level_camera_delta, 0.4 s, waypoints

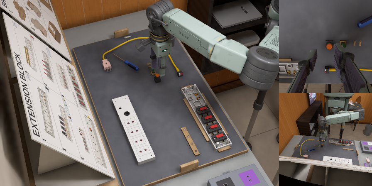R 49 1026 991, 1 100 -1, -34 1 94, 35. Base. Camera 1124, -2 76 65, 100 2 0

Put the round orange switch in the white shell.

R493518508500500501500 B500500500
